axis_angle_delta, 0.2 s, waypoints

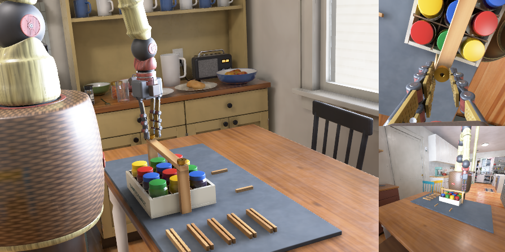R 361 258 188, -1 0 -100, -84 -54 1, 24. Camera 224 -1235 608, 17 95 -26, 98 -20 -7

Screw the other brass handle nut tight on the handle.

position: 0.1 0.0 0.0; rotation: -0.01 -0.02 -1.00 29.0; gripper: 1.2
